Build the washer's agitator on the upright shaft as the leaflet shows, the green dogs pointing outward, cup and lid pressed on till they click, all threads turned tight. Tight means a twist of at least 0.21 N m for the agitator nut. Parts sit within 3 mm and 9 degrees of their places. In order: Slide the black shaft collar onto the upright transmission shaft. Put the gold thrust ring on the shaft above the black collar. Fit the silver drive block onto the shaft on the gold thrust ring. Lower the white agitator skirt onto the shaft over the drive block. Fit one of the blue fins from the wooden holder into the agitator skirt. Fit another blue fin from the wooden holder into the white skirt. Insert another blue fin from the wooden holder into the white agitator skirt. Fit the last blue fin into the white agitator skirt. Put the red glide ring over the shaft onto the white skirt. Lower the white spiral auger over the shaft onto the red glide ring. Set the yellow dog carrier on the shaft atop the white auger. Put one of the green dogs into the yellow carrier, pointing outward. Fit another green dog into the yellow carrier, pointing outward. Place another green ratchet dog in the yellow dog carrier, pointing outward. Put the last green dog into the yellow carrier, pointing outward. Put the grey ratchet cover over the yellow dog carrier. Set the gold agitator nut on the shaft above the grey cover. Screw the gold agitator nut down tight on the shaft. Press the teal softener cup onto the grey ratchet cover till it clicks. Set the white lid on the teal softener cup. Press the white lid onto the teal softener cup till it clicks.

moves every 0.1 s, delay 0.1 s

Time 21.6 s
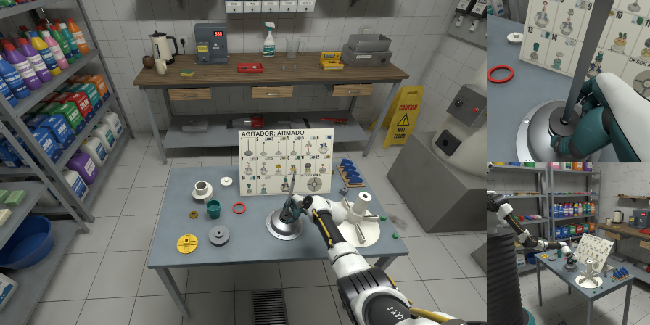C541 R543690385455589504497494600035t517511624i515577625m506545564r490542557l478541551e559618285 E482542

Rm500500506l501498505
Rt499502500m500499505l501499503
Rm500499504r500500502l500500503
Rr500500502l500500502
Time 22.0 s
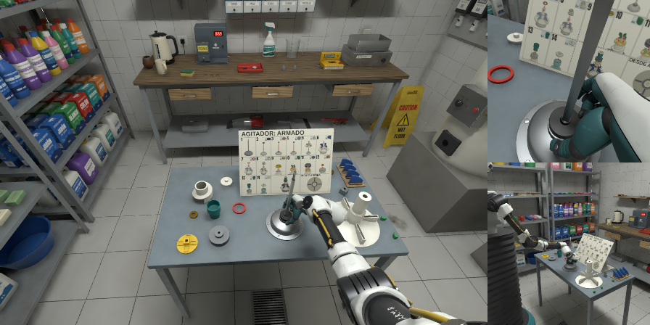C541 R543690385455589504497494600040t515509624i515584625m506544572r490540563l479540557e559618285 E482542

Rr500500502
R504493499r500500502l500500501
R512484499l500500501
R519475499
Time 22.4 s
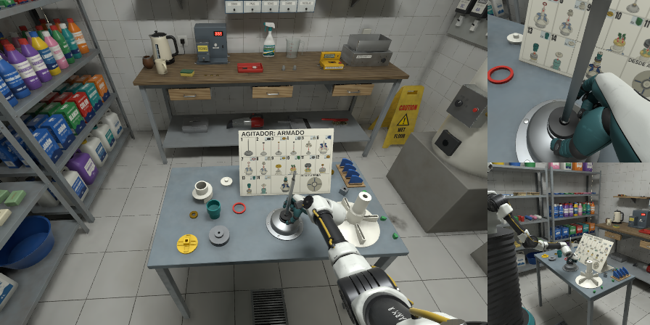C541 R544689385455589504497494600039t515509624i515584625m506543574r490540565l478540559e559618285 E482542

R521472498
R516477498
R508486498
hold
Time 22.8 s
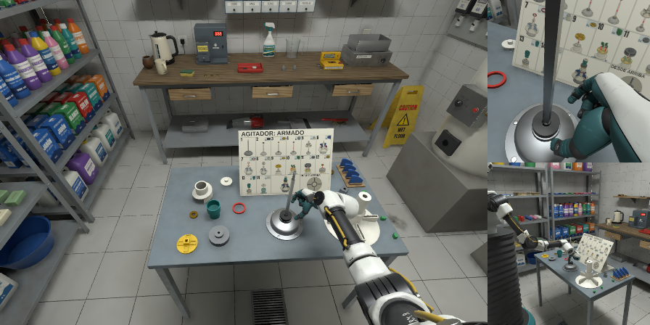C541 R551681385455589504497494600040t515509624i515584625m506543574r490540566l478540559e566618282 E482542

hold
hold
hold
Rt500498501i500503501
Rt500491501i500510501
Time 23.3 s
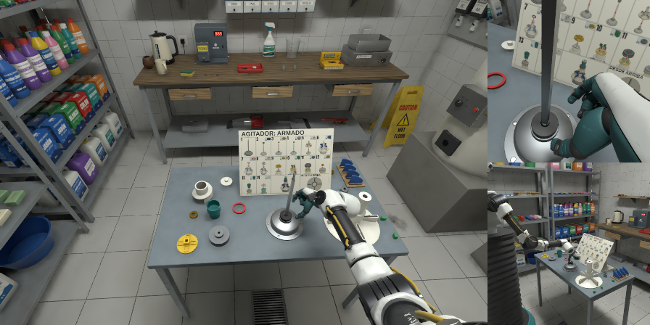C541 R551680385455589504497494600040t515509624i515584625m506543574r490540566l478540559e567618282 E482542

Rt500484500i500516500
Rt500483498i500516498
Rt500488497i500510497
Rt500494498
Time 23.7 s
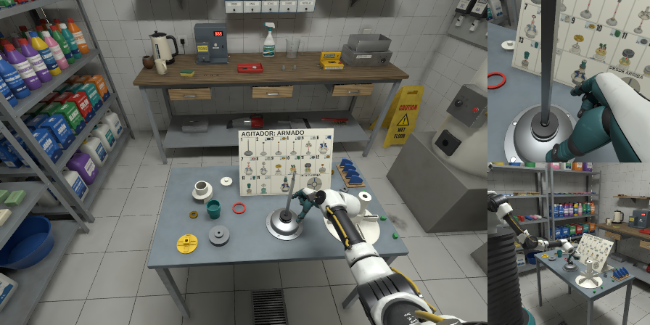C541 R551680385455589504497494600066t515492624i515603625m506543574r490540566l478540559e567618282 E482542

hold
hold
hold
R506494488502495496500t500510501i500495500
R511489477503488492500t500516500i500489500
